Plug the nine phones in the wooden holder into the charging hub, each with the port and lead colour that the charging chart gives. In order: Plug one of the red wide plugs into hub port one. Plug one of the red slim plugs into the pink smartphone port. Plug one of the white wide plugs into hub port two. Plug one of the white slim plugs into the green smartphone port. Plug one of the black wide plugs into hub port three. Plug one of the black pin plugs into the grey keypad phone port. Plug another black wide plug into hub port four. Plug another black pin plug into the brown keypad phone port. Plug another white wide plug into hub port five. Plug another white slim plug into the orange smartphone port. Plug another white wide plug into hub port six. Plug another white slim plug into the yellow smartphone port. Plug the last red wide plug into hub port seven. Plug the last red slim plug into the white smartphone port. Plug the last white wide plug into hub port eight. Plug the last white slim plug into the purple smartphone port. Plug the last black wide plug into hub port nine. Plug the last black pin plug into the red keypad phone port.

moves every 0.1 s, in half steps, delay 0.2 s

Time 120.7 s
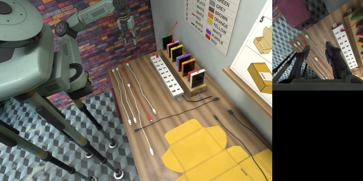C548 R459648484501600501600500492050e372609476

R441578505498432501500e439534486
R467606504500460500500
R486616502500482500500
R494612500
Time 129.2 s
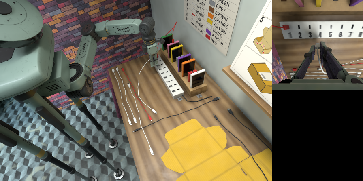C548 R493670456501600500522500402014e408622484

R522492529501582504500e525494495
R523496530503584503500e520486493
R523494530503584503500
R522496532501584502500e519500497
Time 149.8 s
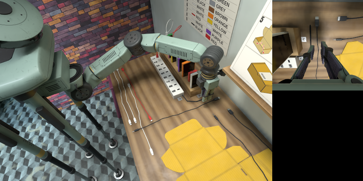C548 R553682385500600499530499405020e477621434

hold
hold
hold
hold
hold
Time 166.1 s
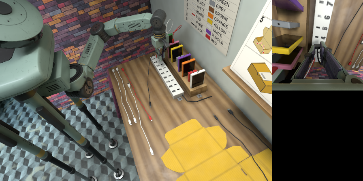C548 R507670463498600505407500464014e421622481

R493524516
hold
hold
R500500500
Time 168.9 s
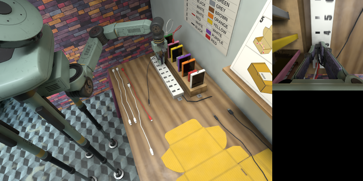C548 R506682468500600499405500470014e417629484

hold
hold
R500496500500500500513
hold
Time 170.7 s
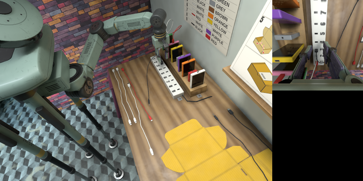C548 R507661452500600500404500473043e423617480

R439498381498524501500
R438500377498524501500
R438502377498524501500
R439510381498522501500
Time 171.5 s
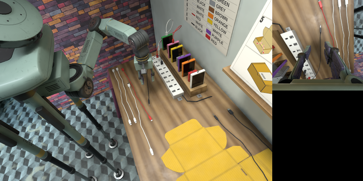C548 R482665406500600501400500503043e427613477

R495592491
R497566497
R499536498
hold
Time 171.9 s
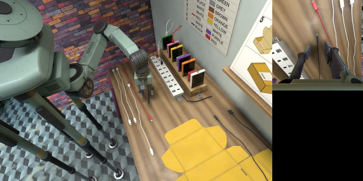C548 R481683403500600500400500505043e430620478

hold
hold
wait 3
R500520500500494500479
R502540499500486500500
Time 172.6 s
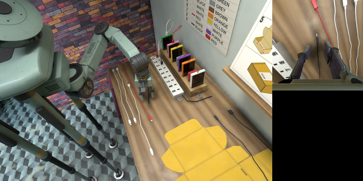C548 R481685403500600500400500505043e430621478

R500546497500488500500
R500538497500494500500
R500522500
hold
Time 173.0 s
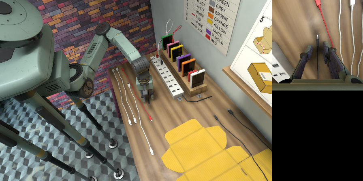C548 R481692403500600500400500498025e432624478

hold
R500500500500498500485
hold
hold
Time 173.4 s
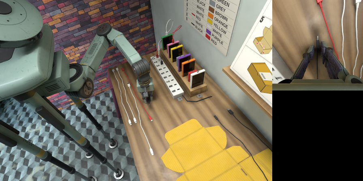C548 R481694403500600500400500497022e432624478

hold
hold
hold
hold
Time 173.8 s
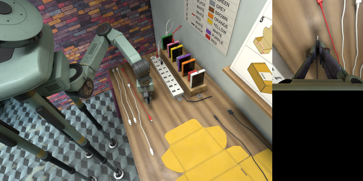C548 R481694403500600500400500497008e432624478

hold
R500474500
R500442500
R501406502
R501386504500496500500
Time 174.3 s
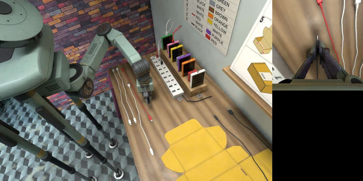C548 R481690403500600499400500496007e431622478

R504388520500474500500
R507404539501450502500
R510444555501430502500e464490507
R512478566501416502500e461504512
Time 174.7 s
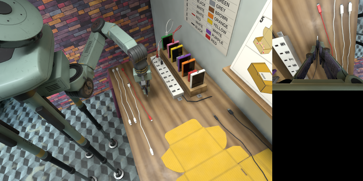C548 R481668406500600500401500485007e425611477

R513500568500410500500
R513500568500410500500e460496508
R511500569500410500500e467508510
R513502568501412502500e468500506
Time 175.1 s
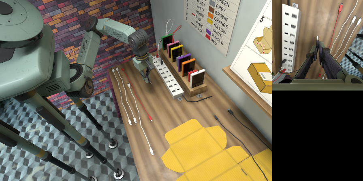C548 R484663419500600500428500431007e416611479

R513502571503410500500e466486500
R512502566502412499500e475506505
R512522563502416499500e479518510
R511548559500422500500e484520509
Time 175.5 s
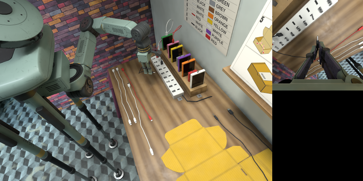C548 R487664433500600500483500401007e410612480

R505578537501450502500
R503596519502476499500
R501588504
R500564500
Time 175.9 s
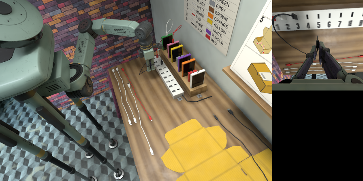C548 R489676443499600500529500404007e408618483

R500534497500502500500
R499512498
hold
hold
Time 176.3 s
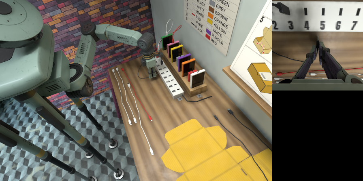C548 R489687443500600500530500405007e408621484

R510504502
R517508504
R518504506
R514498504502498499500
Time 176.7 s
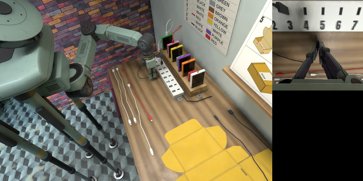C548 R490688444500600500530500405007e410622484

R508490504
R511482504500500497500
R514478507
R516478507
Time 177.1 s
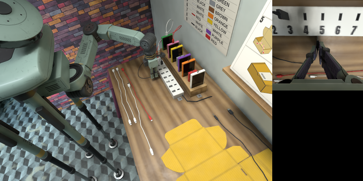C548 R492687444499600500530500405008e411621483

R519482507
R521484506
R519488507
R519490507
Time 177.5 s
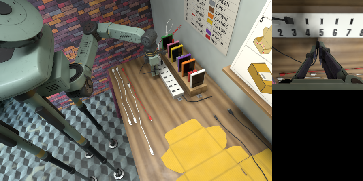C548 R494683445500600500530500405008e413620483

R519492507
R519494507
R514496504
R506496500
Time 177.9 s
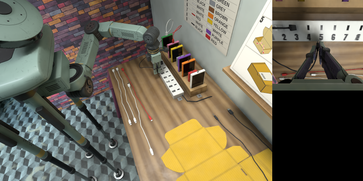C548 R498681446500600500530500405008e416619482

R496482498502502499500
R489464496502510499500
R486448496500534500500
R489440496500560500500
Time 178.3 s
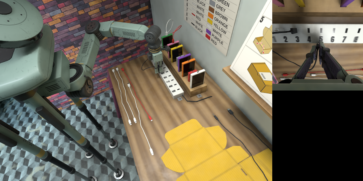C548 R499678446500600500529500404007e415617482

R490434498500580500500
R490432498500588500500
R489430496500590500500
R490430495500592500500
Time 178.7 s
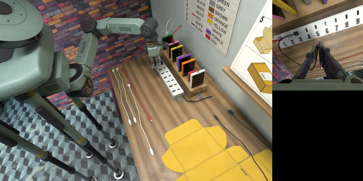C548 R496665446501600500484500401007e414616481

R492432496501590502500e512492495
R494430502501588502500e507472489
R502424527503584503500e508472488
R515424558503574503500e515476487
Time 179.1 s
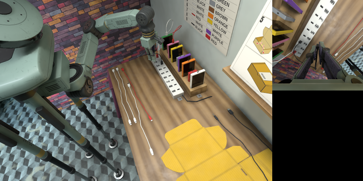C548 R494651445501600500427501432007e415614480

R535436588505546503500e520460478
R554450598507520502500e535458473
R582458572507506502500
R610468527506500500500
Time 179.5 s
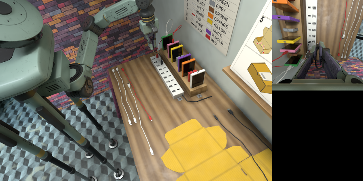C548 R499636458500600502405500469007e419607476

R626474485
R625484459
R600514457
R569546470
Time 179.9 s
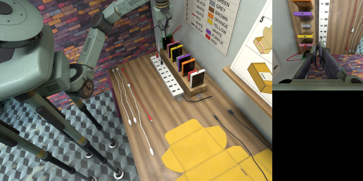C548 R521629462498600504405499470007e443603464

R537566487
R515570496
R502572499
R500568500500500500500
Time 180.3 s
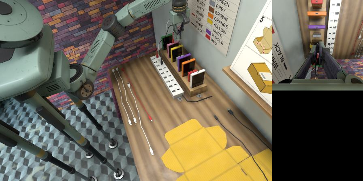C548 R534638456498600505405500470007e450609462

R500562500
R500550500
R500530500
hold
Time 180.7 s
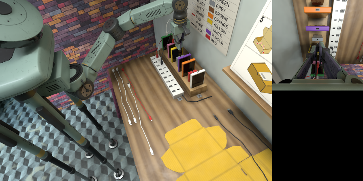C548 R534652456498600505405500470007e448615466

hold
hold
hold
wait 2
R500502500499500498500
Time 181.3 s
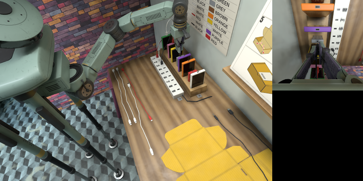C548 R534654456499600505405500470007e448615466

R502506499496500498500
R502508499493500498500
R503510500493500498500
R503510500494500500500
R500512500
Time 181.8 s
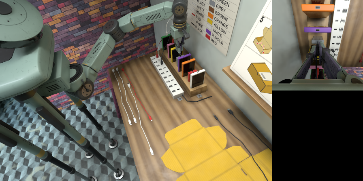C548 R534656456500600502405500470007e447617467

R500512500
R500512500
R500510500
R500512500
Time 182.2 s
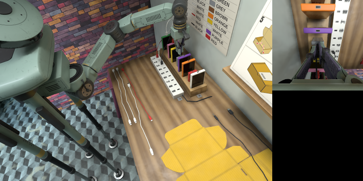C548 R534658456500600500405500470007e447618468

R500516500
R501518502
R501518502
R500520500
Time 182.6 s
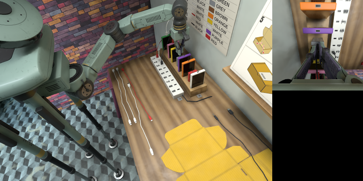C548 R534659456500600500405500470007e447619468

R500522500500500500500
hold
hold
hold
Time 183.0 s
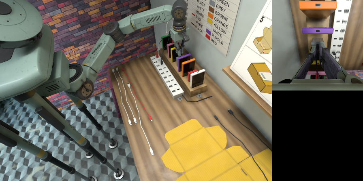C548 R534661456500600500405500470007e447620469

R501506502
R501502502500500500514
hold
R502500499
hold
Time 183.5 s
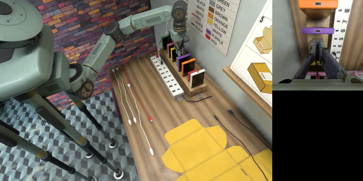C548 R534661456500600500405500470012e447620469

hold
hold
R498474501
R498444501
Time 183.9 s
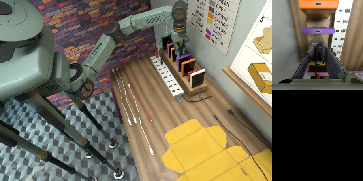C548 R534661456501600500405500470021e447620469

R500412500
R496392498
R477390491
R450404482
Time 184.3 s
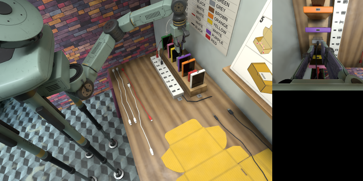C548 R534648456501600500405501470022e448612465

R417452473
R392496466
R378524462
R376528459
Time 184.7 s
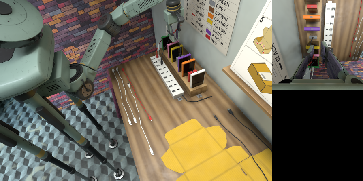C548 R522632452501600501405501470022e436605469

R374528457
R376528459
R378528459
R388524461
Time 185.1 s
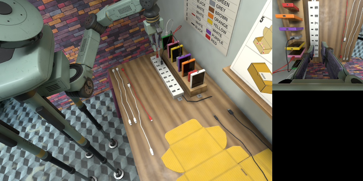C548 R496637444502600501405502470022e414607478

R409520470
R439514481
R468510490
hold
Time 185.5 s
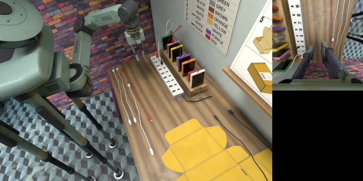C548 R475642437502600501405502470022e400610481

hold
hold
B500499500
B500496500
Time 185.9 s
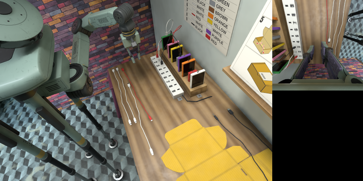C548 R472643436501600500405501470022e399611481

B501492500
B501487500
B502483500
B502480500
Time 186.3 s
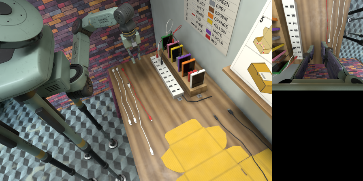C548 R473643434501600500405500470022e400611478

B503476501
B503473501
B504468500
B504466500
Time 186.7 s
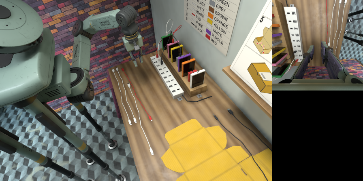C548 R476643426501600500405500470022e404611469

B504463500
B504461500
B505459500
B505457501
